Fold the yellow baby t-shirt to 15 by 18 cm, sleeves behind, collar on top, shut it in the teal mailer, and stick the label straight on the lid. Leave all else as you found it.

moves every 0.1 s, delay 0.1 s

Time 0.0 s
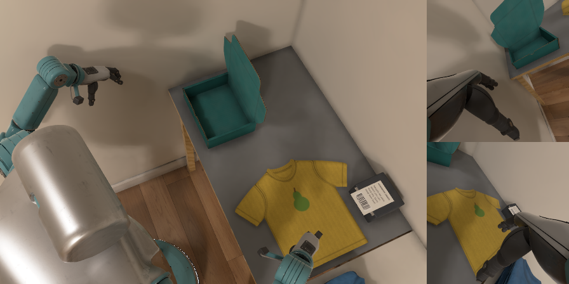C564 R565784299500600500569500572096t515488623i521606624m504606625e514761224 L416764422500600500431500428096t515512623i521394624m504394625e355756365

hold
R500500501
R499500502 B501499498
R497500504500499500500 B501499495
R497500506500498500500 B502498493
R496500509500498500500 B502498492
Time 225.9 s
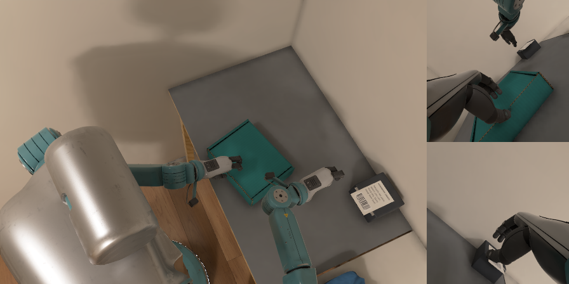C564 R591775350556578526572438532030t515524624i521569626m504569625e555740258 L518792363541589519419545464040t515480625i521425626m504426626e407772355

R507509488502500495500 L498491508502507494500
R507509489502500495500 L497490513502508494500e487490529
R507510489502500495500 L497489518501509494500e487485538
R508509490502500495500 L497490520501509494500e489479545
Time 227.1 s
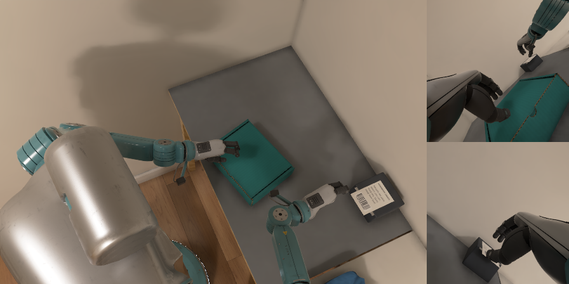C564 R597782341566569530563427528030t515524624i521569626m504569625e553743251 L516784375558581512421559482032t516477625i521430626m504430626e398761378

R507510490502500494500 L496492526501509494500t500495500i500507500m500506500e491477526
R508510489503500494500 L498493523502510496500t499495500i500507500m500506500e495476525
R509511490503500495500 L499494520502511499500t499495500i500507500m500506500e500473526
R509512491502500495500 L501494519501511502500t500495500i500507500m500506500e507464532
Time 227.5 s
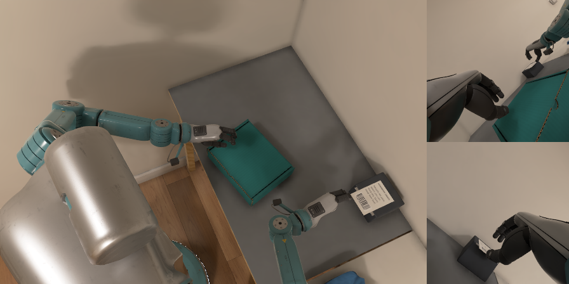C564 R600786337572561532556421525030t515524624i521569626m504569625e552745249 L515781385565576505424565495018t515471625i521438626m504437626e395751391

R509512492502500494500 L501494518500512505500t500495500i500507500m500506500e512457535
R509511493503500494500 L502495518501512507500t500494499i500507499m500506499
R508509494503500495500 L502496518501511507500t500494499i500507499m500506499
R507508496502500495500 L502496517501511506500t500495500m500506500
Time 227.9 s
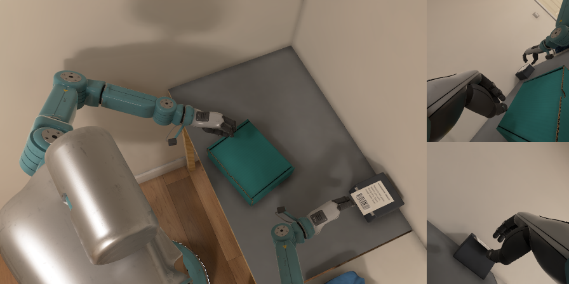C564 R604790334577554535549416522030t515524624i521569626m504569625e550748249 L516779392559581496420559509004t515465624i522446626m504444625e400734404

R507507497502500495500 L502496516501511506500
R507505499 L503496515501510506500t500497500m500503500
R507503501501500499500 L504496513501510506500t500496500m500501500e516483506
R507502502 L503497512501509506500t500495498i499503499m500502499e514491503
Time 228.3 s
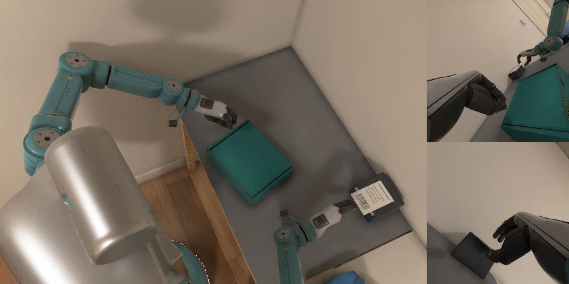C564 R607793333580549536544413520030t515524624i521569626m504569625e548750252 L517777399551585488417552522000t515461625i522449625m504449625e407722410

R506502502500500499500 L503499512501508505500t501490496i499507497m500504498
R506502502 L503499511501508504500t501490496
R506502502 L504499509501507504500t501497499i500503499m500501500
R505501502 L504499507501506504500e513500499
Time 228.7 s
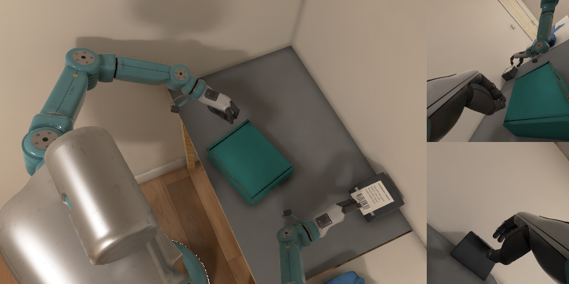C564 R610794334580548536543412520030t515524624i521569626m504569625e548750254 L517777404543589484417546533000t515458624i521450625m504451624e412719411

R504500502501500499500 L503500506500505503500
R503500501 L501501504500503502500i499503499
R501501500500500500500 L500500502
hold
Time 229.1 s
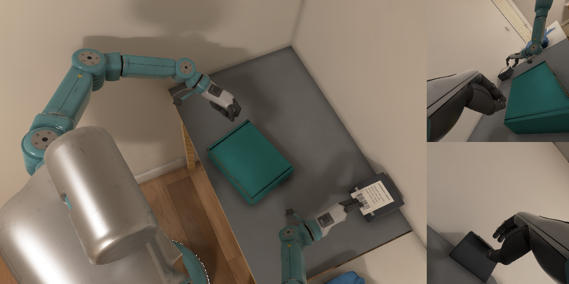C564 R612794335581547536543412519030t515524624i521569626m504569625e547750257 L518777406538591482418542539000t515459624i521449626m504451625e417719410

hold
R502500501 Lt500498499
R504500502
R506500503
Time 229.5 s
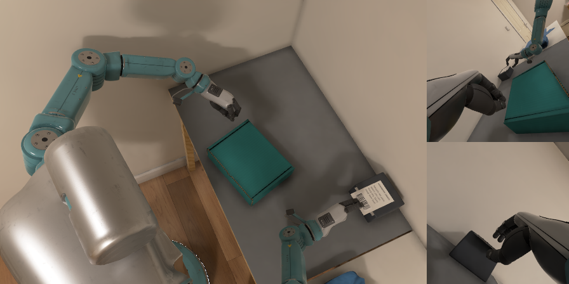C564 R612794335580547536543412519030t515524624i521569626m504569625e547750257 L518777406538591482418542539000t515459624i521449625m504451625e417719410

R506500503 Li500502499
R507499504 Lt501497499
R508500504
R508500503
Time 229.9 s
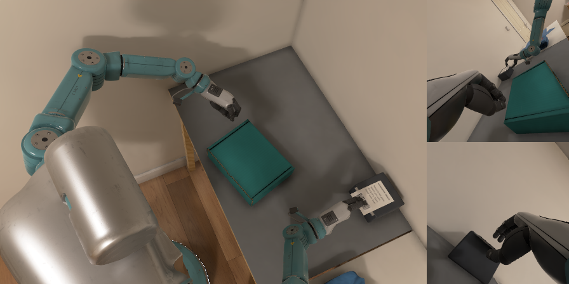C564 R615794336580547536543412519030t515524624i521569626m504569625e547750259 L518777406538591482418542539000t515460624i521450625m504451625e417719410

R507500503
R506500503
R505500502
hold
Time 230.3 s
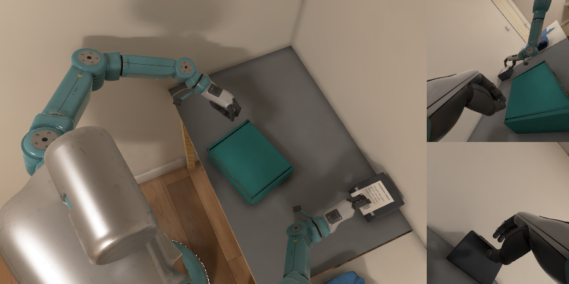C564 R618794337580547536543412519030t515524624i521569626m504569625e546749262 L518777406538591482418542539000t515459624i521449625m504451625e417719410

Lt501496499i500503499
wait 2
Rt500506500i500494500m500495500 Lt501497500i499503499
hold
Rt500506500i500494500m500495500
Rt500505500i500494500m500495500
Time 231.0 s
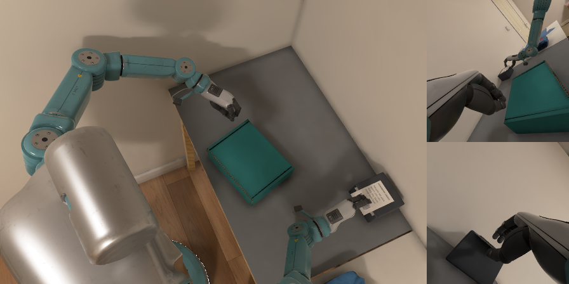C564 R619794338580547536543412519022t515528625i521565626m504566625e546749263 L518777406538591482418542539000t515459624i521449625m504451625e417719410

Rt500504500i500494500m500495500 Lt501497499i500503499
Rt500504500i500494500m500495500
Rt500505500i500494500m500495500
Rt500505500i500494500m500495500
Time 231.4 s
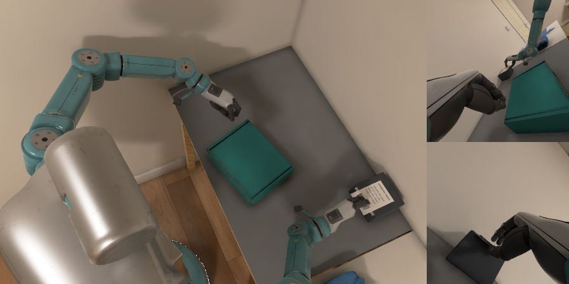C564 R619794337580547536543412519011t515533625i521558626m504560625e546749263 L518777406538591482418542539000t515459624i521449625m504451625e417719410

Rt500505500i500494500m500495500
Rt500505500m500494500
Rt500502500i500497499m500497500
Rt500504498i500495498m500500499
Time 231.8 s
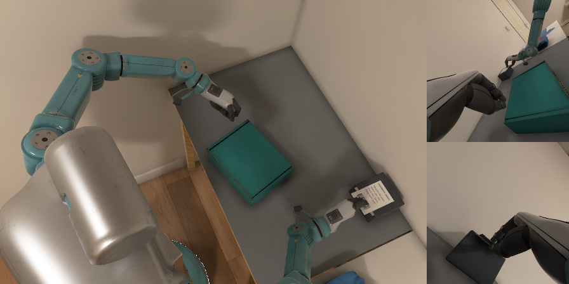C564 R619794337580547536543412519001t515538625i521553626m504554626e546749263 L518777406538591482418542539000t515459624i521449625m504451625e417719410

Rt501508496i499492497m500499498
Rt501511496i499491497m500498498
hold
R500500500
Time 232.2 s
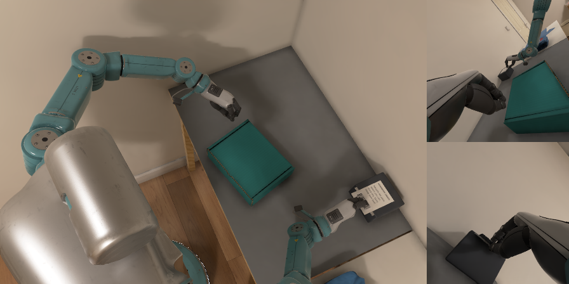C564 R619794338581547536543412519000t516539624i521552626m504553625e546749263 L518777406538591482418542539000t515459624i521449625m504451625e417719410

R500498501i499491496
R501496501
R501494501t501509497
R501493501i499492497
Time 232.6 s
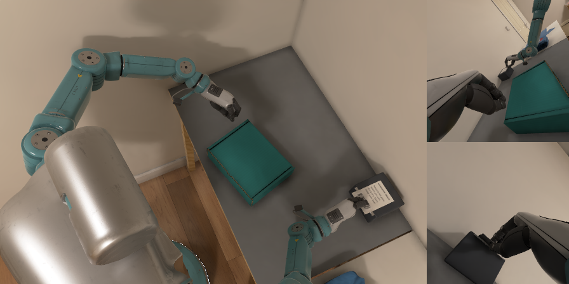C564 R619793338581547536543412519000t515540624i521552626m504553624e547749262 L518777406538591482418542539000t515459624i521449625m504451625e417719410

R501492501
R501491501
R501491501 Li500502499
R502491501e507494497
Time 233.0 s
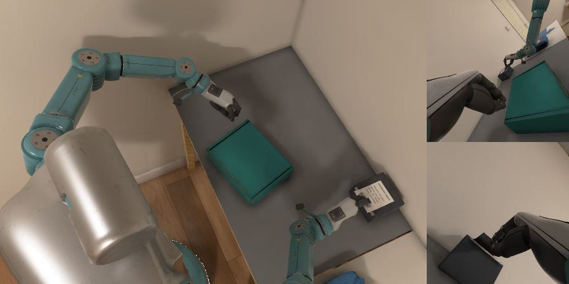C564 R619789338580547536543412519000t515540624i521551626m504553624e549748260 L518777406538591482418542539000t515459624i521449625m504451625e417719410

R502491501
R502491500
R502491500
R503492500 Li499503499
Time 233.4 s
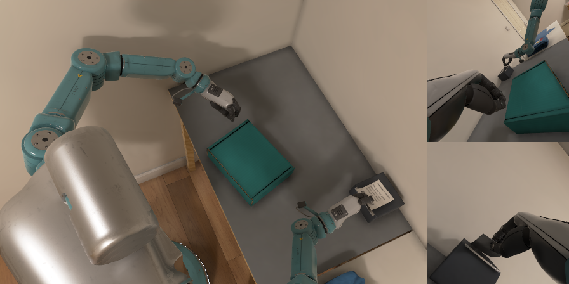C564 R620786338580547536543412519000t515540624i521551625m504553625e551745259 L518777406538591482418542539000t515459624i522449625m504451625e417719411

R502492501
R502493501
R502495501
R501497500
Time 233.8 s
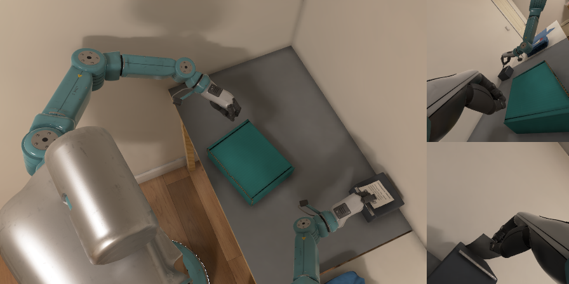C564 R621782339580547536543412519000t515540624i521551625m504553625e552744258 L518777406538591482418542539000t515459624i521449625m504451625e417719411

R500498500
hold
hold
hold
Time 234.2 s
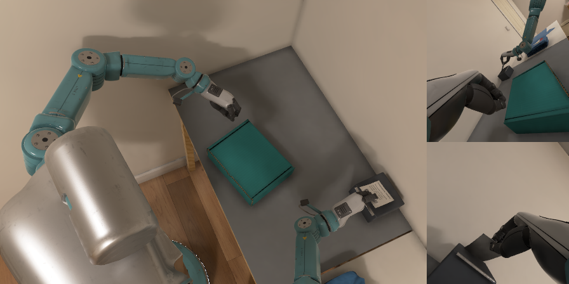C564 R621781339580547536543412519000t515540624i521551625m504553625e552744257 L518777406538591482418542539000t515459624i521449625m504451625e417719411

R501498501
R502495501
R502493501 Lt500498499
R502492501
